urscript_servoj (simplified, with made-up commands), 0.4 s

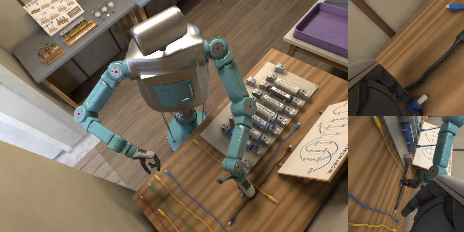R joints 49 57 -54 115 76 -41 -69, 501 -161 183, 70 12 -71, -17 99 0, 18, tips 15 24 124, 15 71 126, 7 44 74. L joints 55 20 -55 57 14 -70 74, 632 264 17, 0 1 -100, -79 -61 0, 3, tips 15 -33 125, 16 -59 125, 6 -44 73. Torso joints 357. Base. Camera 756 113 1147, -48 -13 -87, 9 98 -20
right: servoj([0.8635, 0.9905, -0.9456, 2.0131, 1.3200, -0.7104, -1.2103])
right: rq_move(207)
right: set_thumb([0.015, 0.024, 0.124])
right: set_index([0.015, 0.071, 0.126])
right: set_middle([0.007, 0.044, 0.074])
left: servoj([0.9664, 0.3450, -0.9682, 0.9922, 0.2412, -1.2261, 1.2841])
left: rq_move(246)
left: set_thumb([0.015, -0.033, 0.125])
left: set_index([0.016, -0.059, 0.125])
left: set_middle([0.006, -0.044, 0.073])
set_torso([0.357])
set_base([0.000, 0.000, 0.0000])

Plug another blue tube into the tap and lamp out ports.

right: servoj([0.8615, 0.9895, -0.9470, 2.0101, 1.3203, -0.7081, -1.2135])
left: servoj([1.0166, 0.4094, -0.9939, 1.1505, 0.2861, -1.3207, 1.2508])
left: rq_move(255)
left: set_thumb([0.017, -0.050, 0.119])
left: set_index([0.018, -0.043, 0.120])
left: set_middle([0.006, -0.044, 0.069])
set_torso([0.358])
set_base([0.000, 0.000, 0.0004])
